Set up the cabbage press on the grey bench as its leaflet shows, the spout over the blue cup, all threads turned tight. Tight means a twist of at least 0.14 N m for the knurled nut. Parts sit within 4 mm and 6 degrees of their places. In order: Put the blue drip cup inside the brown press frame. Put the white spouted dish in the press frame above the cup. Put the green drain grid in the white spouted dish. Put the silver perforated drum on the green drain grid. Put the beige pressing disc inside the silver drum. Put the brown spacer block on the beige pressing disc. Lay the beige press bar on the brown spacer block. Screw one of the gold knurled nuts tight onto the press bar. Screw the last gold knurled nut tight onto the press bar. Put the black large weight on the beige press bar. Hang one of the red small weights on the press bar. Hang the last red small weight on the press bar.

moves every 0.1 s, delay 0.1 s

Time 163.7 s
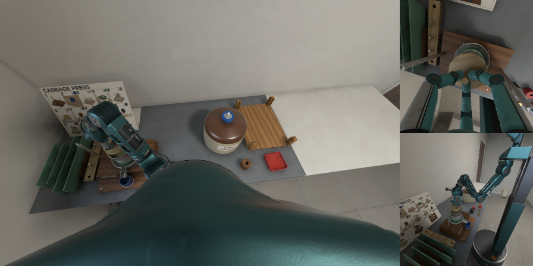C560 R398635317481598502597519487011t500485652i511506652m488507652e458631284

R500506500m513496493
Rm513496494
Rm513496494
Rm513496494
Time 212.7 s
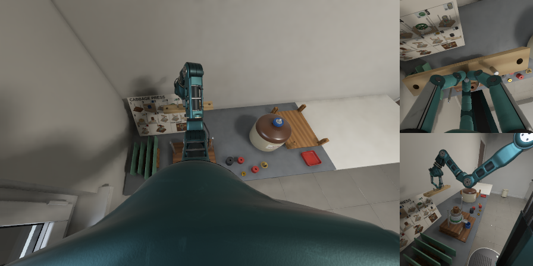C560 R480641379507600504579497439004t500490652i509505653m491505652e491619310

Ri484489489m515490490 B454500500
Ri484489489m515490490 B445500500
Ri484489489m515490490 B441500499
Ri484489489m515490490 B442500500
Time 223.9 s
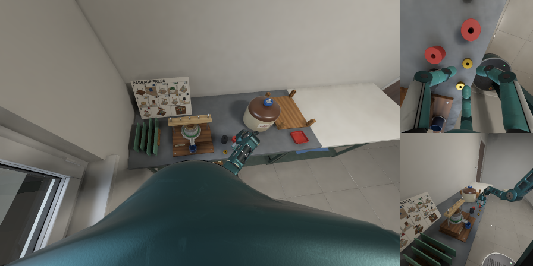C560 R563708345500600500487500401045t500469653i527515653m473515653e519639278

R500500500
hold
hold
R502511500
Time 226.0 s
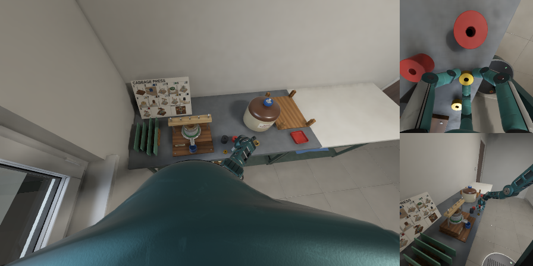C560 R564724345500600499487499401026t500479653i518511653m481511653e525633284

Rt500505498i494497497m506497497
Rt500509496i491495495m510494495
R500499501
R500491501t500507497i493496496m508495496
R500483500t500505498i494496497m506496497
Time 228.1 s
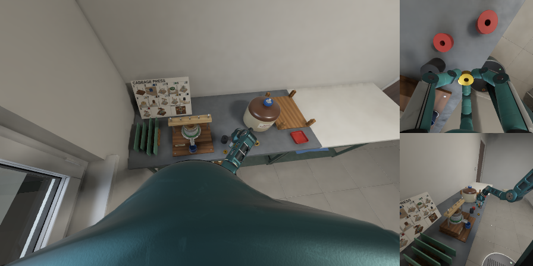C560 R554703349501600500511500401024t500480652i518510652m482511653e516639278

R469464509500480501500
R469464510500480501500
R468464510499480501500
R468464511499480501500
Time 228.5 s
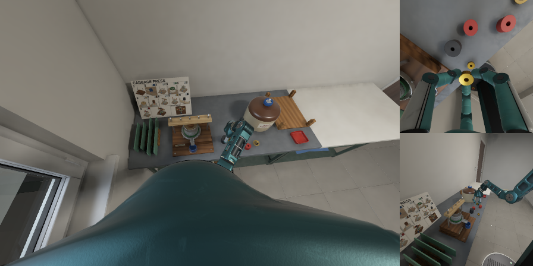C560 R540688352500600500539500408024t500480652i518510652m482511653e513639280

R466466511500480500500
R463470511500480501500
R459474511500480501500
R458476512500480501500
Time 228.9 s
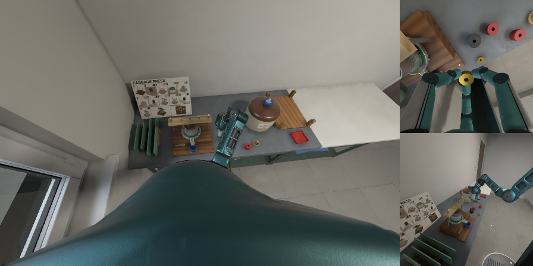C560 R525676357500600500563500423024t500480652i518510652m482511653e511638285

R455479512499480500500
R454481513499480500500
R451484514500480501500
R450486514500480501500
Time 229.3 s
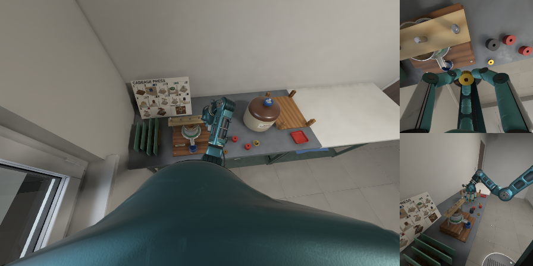C560 R506668362501600500583499444024t500480652i518510652m482511653e506634293

R449487513500480501500
R447489513500480501500
R446490514500480501500
R445491515500480500500
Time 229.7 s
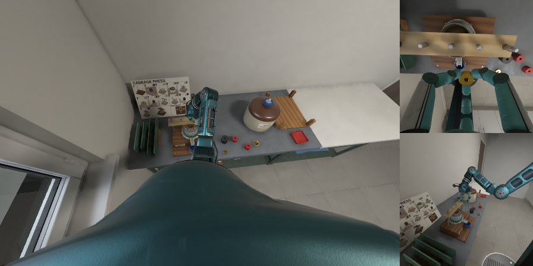C560 R485663368500600500595500470024t500480652i518510652m482511653e498630301

R446491514500480500500i492495497m509494495
R446491514500481501500
R448491513500481501500
R452492512500483501500
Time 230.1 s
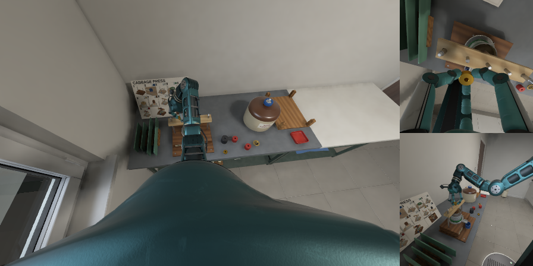C560 R462660374500600499600500497024t500480652i518510653m482510652e487621311

R464495509500487501500
R477497507501491501500
R488499504501495500500
R495499501
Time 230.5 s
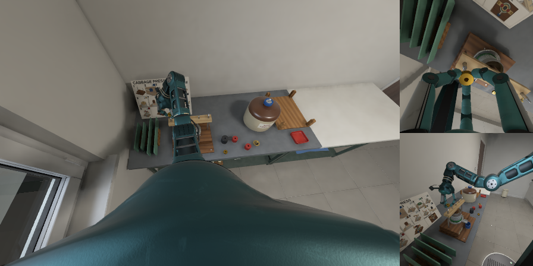C560 R451659377500600500599500512024t500480652i518510653m482510652e481614315

R498500500
R499500500500500501500
hold
hold
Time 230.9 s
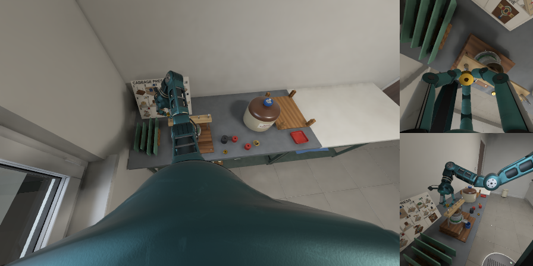C560 R450659377500600500599500512024t500480652i518510653m482510652e481614316

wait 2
R500502499i492495496m508494496
R499504499i492495496m508494496
R499505499i492495496m508494496
R499505499i492495496m509494496
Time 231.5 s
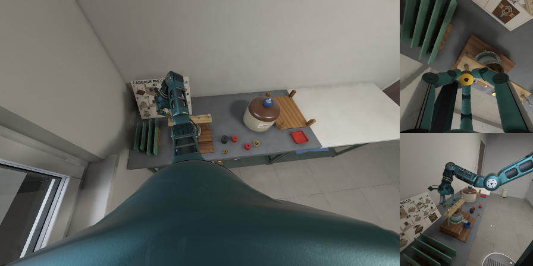C560 R450660377500600500599500512024t500480652i518510653m482511652e481614315

R500505499500499499500i492495496m509494496
R500505499i492495496m508494496
R500504500i492495496m509493496
R500505500m509493496
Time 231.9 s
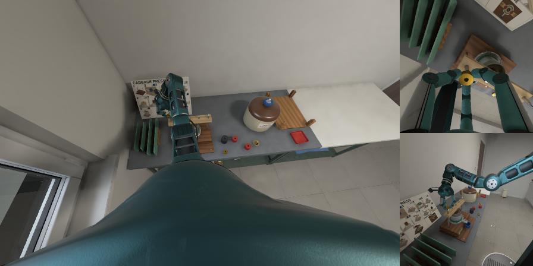C560 R450662376501600500599499513024t500480652i517510652m482511652e481614315

R500505500m509493496
R500505500m509493496
R500506500m509493496
R500507500m508493496
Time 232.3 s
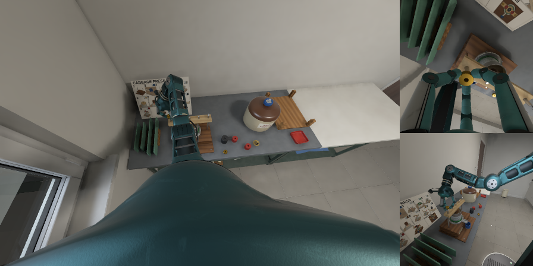C560 R450663377500600500599500513024t500480652i517510652m482510652e481614315

Rm508493496
R500501501i493495497m508493496
Ri493495497m508494496
Ri492495497m508493497
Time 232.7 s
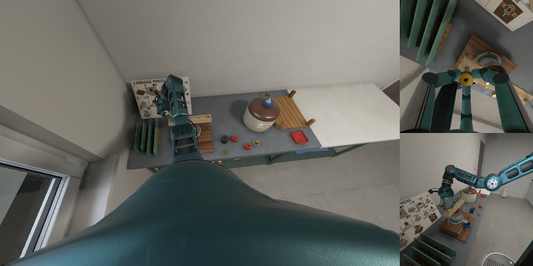C560 R450663377501600500599499513024t500480652i517510652m482510652e480614316

R500501500i492495497m508493497
Ri493495497m508493497
Ri492495497m508493496
R500501500i492494497m508493496
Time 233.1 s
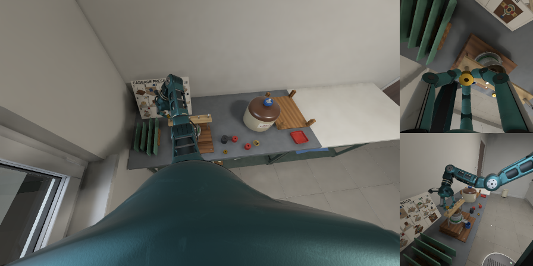C560 R450663377501600500599499513024t500480652i518510652m482511653e480614315

R500498500i492494497m508493496
R500494500i492494496m508493495
R500492500i492494496m508493496
R500492500i492494496m508493496
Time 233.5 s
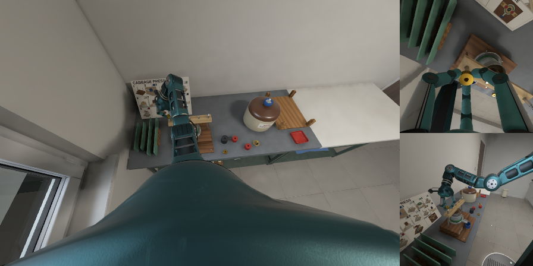C560 R450662376501600500599499513024t500480652i518510653m482510652e481614315

Ri492494496m508493496
R500497500i492494496m508493496
Ri492494496m508493496
Ri492494496m508493496
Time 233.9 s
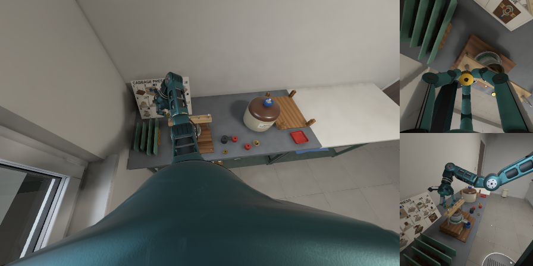C560 R450660377501600500599499513024t500480652i517510653m482511652e481614315

Ri492494496m508493496
Ri492494496m508493496
Ri492494496m508493496
Ri492494496m508493496
Ri492494496m508493496
R501501499i492494496m508493496
R502503499i492494496m508493496
R503505499501501501500i492494496m508493496
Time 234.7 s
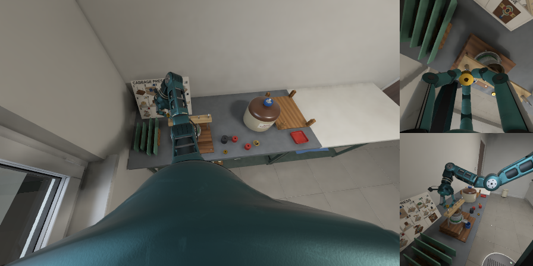C560 R450661376501600500599499513024t500480652i517510653m482511652e481614315

R502505499i492494496m508493496
R501505499i492494496m508493496
R500505500i492494496m508493496
R500506500i492494496m508493496
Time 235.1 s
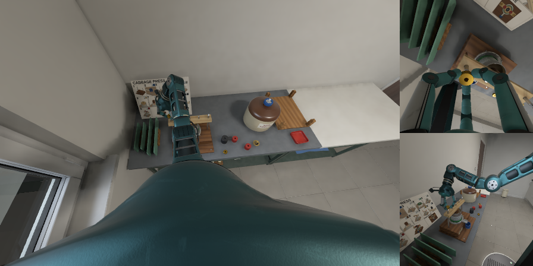C560 R451663376500600501599500512024t500480652i517510653m482511652e481616314

R500506500i492494496m508493496
R500505500i492494496m508493496
R500504500i492494496m508493496
R500503499i492494496m508493496
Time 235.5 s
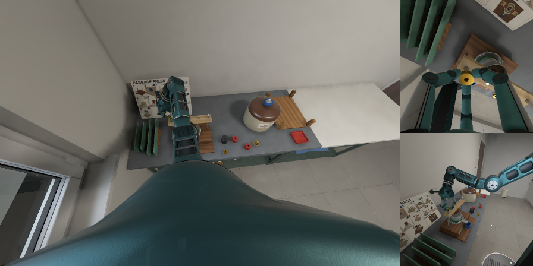C560 R451665376500600501599500512024t500480652i517510653m482511652e481616314

Rt500507498i492494496m508493496
Ri492494496m508493496
Ri492494496m508493496
Rt500509497i490492495m510491495
R500501500499502500500t500509496i490492494m510491494
R499502501499508500500i490492495m510491495
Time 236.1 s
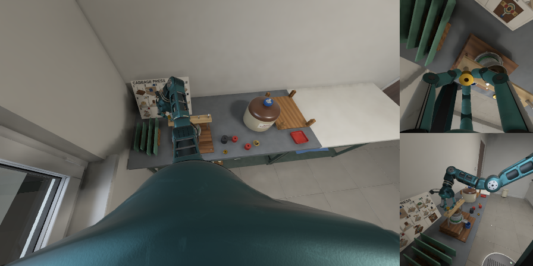C560 R451665376500600501599500512024t500480653i517510653m482511652e481616314

R499502501499525500500t500508497i491493495m509492495
R499501500500541499500t500508497i490493495m510491495
R499501500500550500500t500509496i489492494m512490494
R499502500500552500500i489492494m511490494
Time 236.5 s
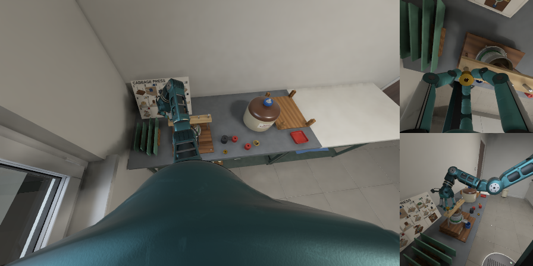C560 R451665377500600500596500472024t500480653i517510652m482511652e481623308

R499502500501553500500i489492494m511490494
R499501500501549500500t500507497i492494496m508493496
R499501500501533500500t500502499i498498499m502498499
R498502500500512500500t500499500i501500500m499500500
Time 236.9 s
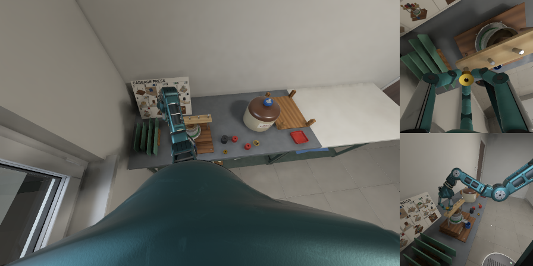C560 R451665377500600500556500417024t500480652i518510652m482511652e479628302

R499502500500481499500t500499500m499501500
R499502500500457500500t500498500i501501500m498501500
R500500501500445500500t500498500i501501500m498501500
R500499501500442501500t500493500i505503500m495503500
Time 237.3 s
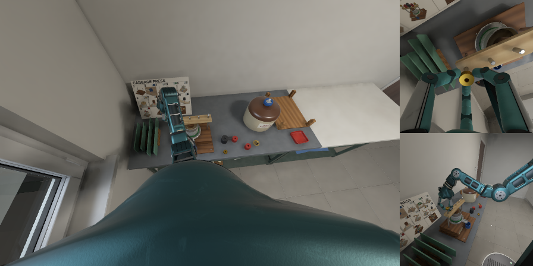C560 R451666376500600500580500440029t500478653i520512653m480512652e481625305

R500499501500442501500t500494500i505503499
R500500501500442501500t500505500i496498500m504498500
R500499501500443500500t500506500i495497500m504498500
R500499501499447500500t500506500m504497500
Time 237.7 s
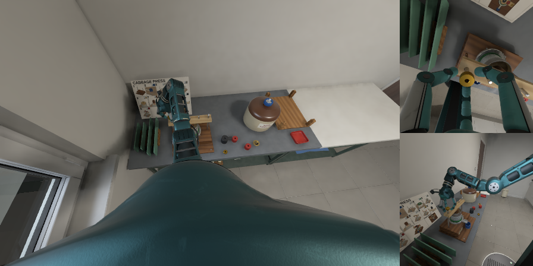C560 R451666376500600500600500508036t500474653i523513652m477513653e481617313

R499499500499464500500t500501499
R500499500500487501500t500506497i493496496m508496496
R500500500500518500500t500511495i488493493m514492493
R501500500500542500500t500508497i490494495m512493494
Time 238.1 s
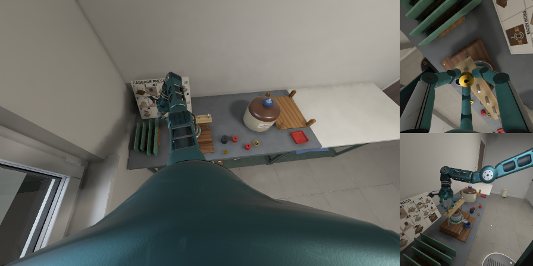C560 R451665376499600500584500554025t500480652i517510652m480511652e480607320

R500499500500555500500
R500499500501558500500t500509496i490494495m513493494
R500500499500558500500t500510496i488493494m514492493
R500500499500557500500t500511495i487492493m516491492
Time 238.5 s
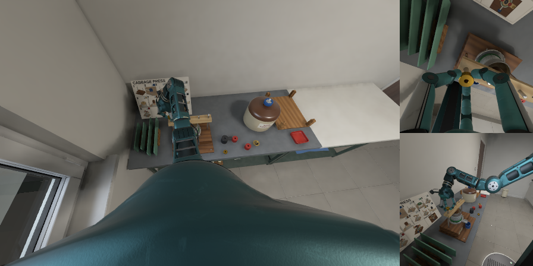C560 R451666377500600500598500481024t500481652i517510651m481511652e481622308

R499499499500557500500
R499499499501554499500t500508496i490494495m512493494
R499499499501538500500t500503499i496498498m504498498
Rt500499500i501500500m499500500
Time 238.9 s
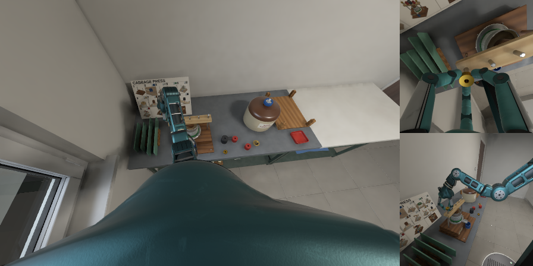C560 R451666376500600500557500418024t500481651i517510652m481511652e479628301

R498500499500484499500t500498500m499501500
R499500499499458499500t500498500i501501500m498501500
R500500500499444500500t500498500i501500499m498501500
R500500501500442500500t500495500i503502499m496502500
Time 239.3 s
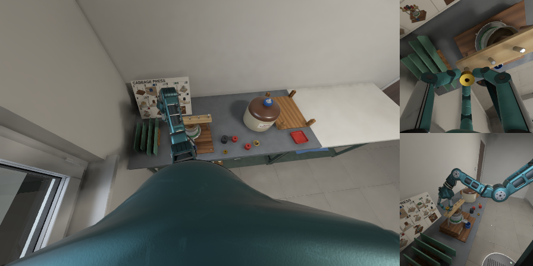C560 R451665376500600500579500438030t500478652i520512652m479512652e481625305

R500501501500442501500t500495500i504502500
R500500501500443501500t500502501i499500501m502499500
R501499501500442500500t500504500m504498500
R500499500500446500500t500504500
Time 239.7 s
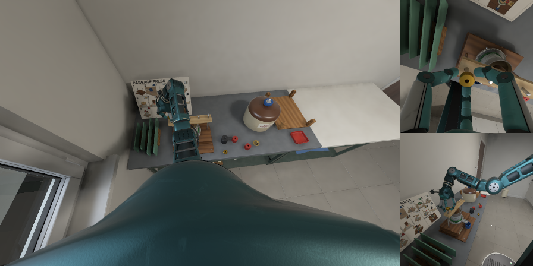C560 R451666377500600501599500516033t500476652i522513652m478513652e481613316

R499499499499462501500t500504500i496498500m504498500
R500500500499484501500t500502499i498499499m502499499
R500500501500515500500t500506497i492495496m508495496
R501500501500541499500m509495495
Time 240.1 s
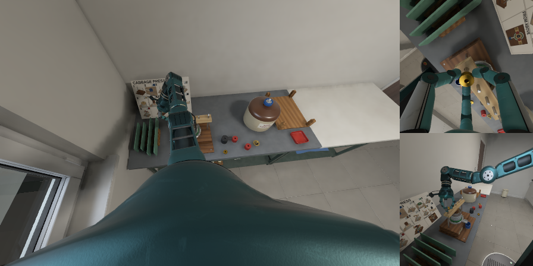C560 R451666376499600500583501555027t500479652i518511652m480512652e480606321

R500500500500554500500t500507497i492496496m510494495
R500500500500557500500t500508497i491495496m511493495
R500500499501558500500t500509496i490494495m512493494
R499499499501558500500t500510496i488493494m514492493
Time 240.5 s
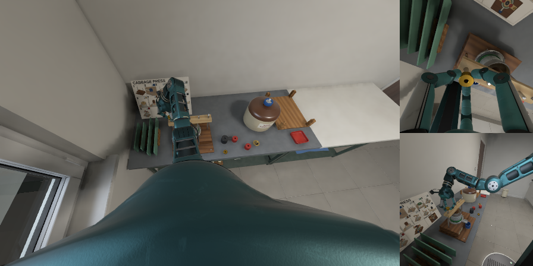C560 R451666377500600500599500483024t500480651i517510651m481511652e481622309

R499499499500558500500m515491493
R499499499500555500500t500508496i490494495m512493494
R499499500501539500500t500503499i496498498m504497498
R498499500501518500500t500499500i501500500m499500500
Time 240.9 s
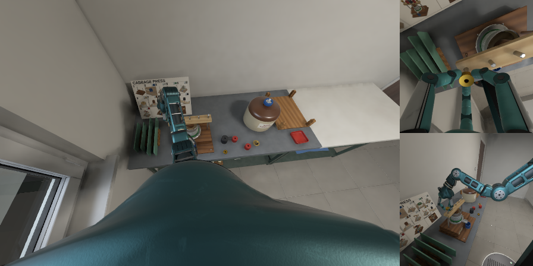C560 R451666376500600500558500418024t500480651i517510651m481511652e479628301

R498500500500487499500t500498500m499501500
R499500499499460499500t500498500i501501500m498501500
R500500500499445500500t500497500i501500499m498501500
R500500501500442500500t500496500i502501499m497502500
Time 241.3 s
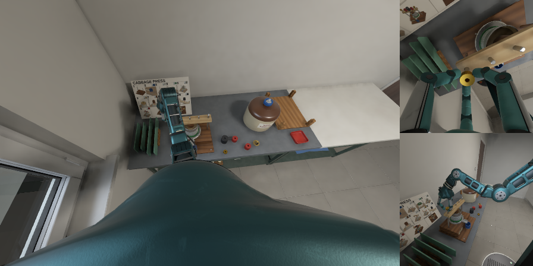C560 R451665376500600500577500437030t500478652i520512652m479512652e481625305

R500500501500442501500t500497500m498501500
R500500500499442501500t500500501i501500502m501500501
R501500500499444500500t500503501i499499502m503498501
R500500501500446500500i498499501
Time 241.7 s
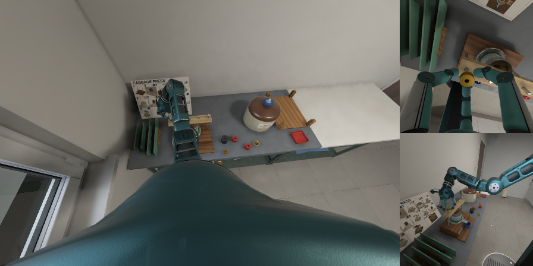C560 R450666376500600500599500514034t500475652i522513652m478513652e481613316

R500499500500460501500t500505500i496497500m505497500
R499499500500478501500t500502500i497498499m503498499
R500500500500492500500t500506497i492495496m509495495
Rt500508496i489494494m513492493
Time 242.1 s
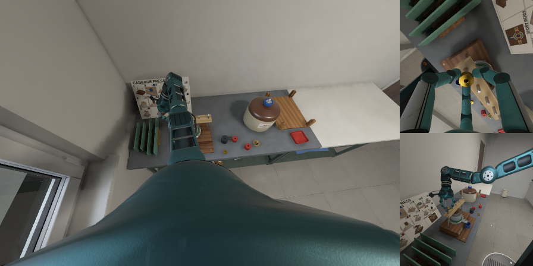C560 R450666376499600500581500558027t500479653i518511652m480512653e479603322

R500499500i491495495m512493494
hold
hold
Rt500506497
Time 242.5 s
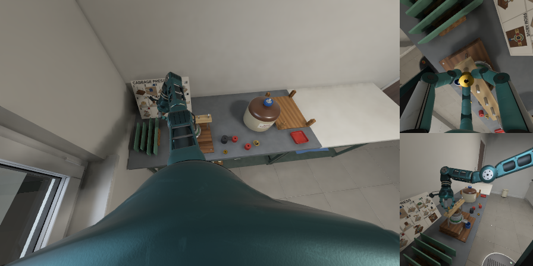C560 R450666376500600500581500559024t500480651i517510651m481511652e479603322

hold
hold
R500498501
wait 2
R500498501500521500500t500508497i490494496m513493494
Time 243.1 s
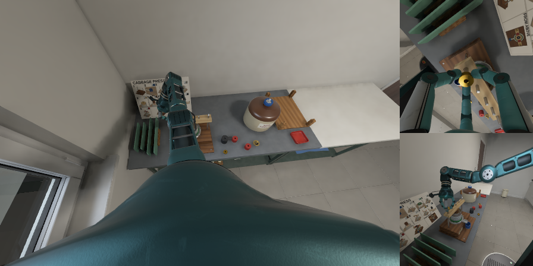C560 R451666376500600500581500559024t500480651i517510651m481511652e479603322

R500498501500542500500t500510496i488493494m515491492
R501498500500554500500t500511495i487493493m516491491
R500498500501556500500
R500498500501557500500
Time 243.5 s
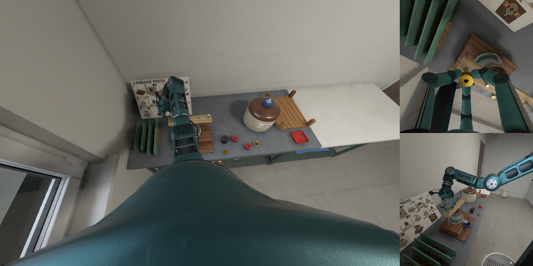C560 R451666376500600500600500495024t500480651i517510651m481511652e482618312

R500498499501558500500
R499498499500558500500
R499498499500556500500t500509496i489494494m514492493
R499498500501541500500t500504499i495497498m506497498
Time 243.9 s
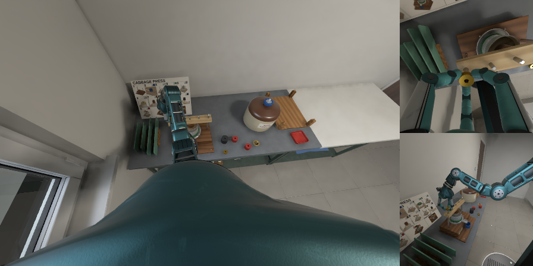C560 R451666376500600499572499431024t500481651i517510651m481511652e480626304

R499498500501521500500t500499500i499500500m499500500
R499498499500490500500t500498500i501500500
R499499499500462500500i501500499m499501499
R500501500500446499500t500498500i501500499m498501500
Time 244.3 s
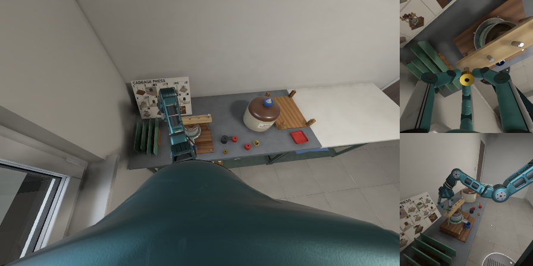C560 R451665377500600500562501422028t500479652i520511652m480512652e479628302

R500501500500443500500t500495500i502501499m496502500
R500500500499442500500t500495500i504502500
R500500500499442500500t500500501i501500501m501499500
R500500501499442501500t500503501i498499501m504498500
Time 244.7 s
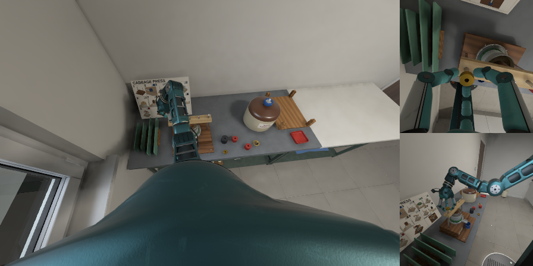C560 R450665376501600500600499492035t500474652i522513651m477513652e481621309

R500500500499444501500
R500499500500458501500t500505500i496498500m504498500
R500499500500479500500t500501500i499500500m501499500
R500500500500509500500t500505498i494496497m507496497
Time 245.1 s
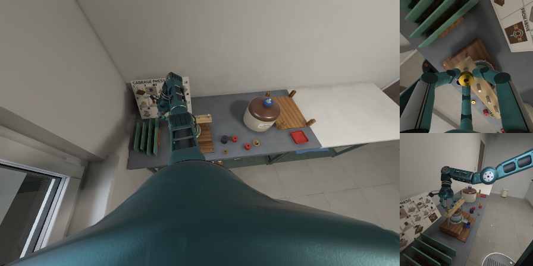C560 R451665376499600500582500557028t500479653i519511652m480512653e479604322

R500500500500536500500t500509496i489494495m513493494
R501500500500552500500t500508496i491495495m512493494
R500500500500557500500
R500500499500558500500t500509496i490494495m513493494
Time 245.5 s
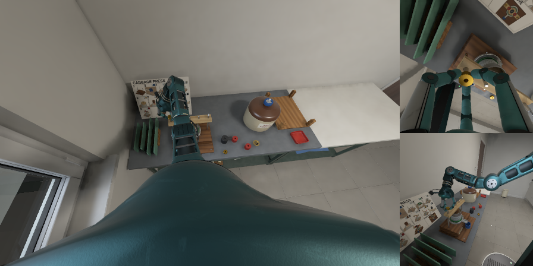C560 R451665377500600500600500498024t500480652i517510651m481511652e481618312

R499499499500558500500t500510495i489494494m514492492
R499500499500557500500t500511495i488493494m515491492
R499499499501557500500t500510496i489493494m514492493
R499499500501544500500t500504499i495497498m506496498
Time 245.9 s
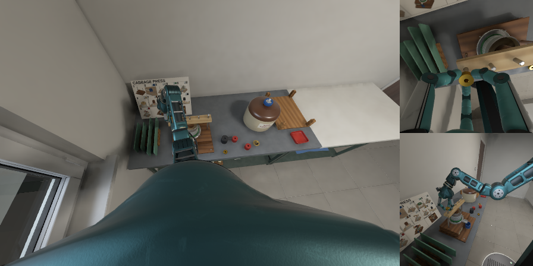C560 R451666376500600500567500426024t500480651i517510651m481511652e480627302

R498499500501524499500t500499500i501500500m499500500
R498500500500493499500
R499500500500464499500t500498500i501501500m499501500
R500500500499447500500t500497500i500500499m498501500
